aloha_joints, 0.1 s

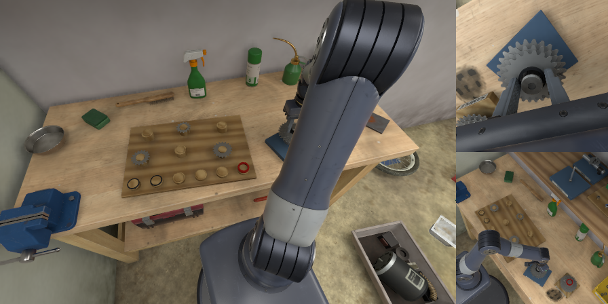R joints 35 32 90 0 57 -26, 416 -253 101, 0 0 -100, 16 99 0, 39. Torso joints 534. Camera 10 131 668, 55 -17 -82, -30 -95 0
[0.620, 0.566, 1.577, 0.001, 0.996, -0.459, 0.36, 0.534]

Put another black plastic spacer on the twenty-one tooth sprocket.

[0.620, 0.573, 1.583, 0.002, 0.984, -0.459, 0.30, 0.534]
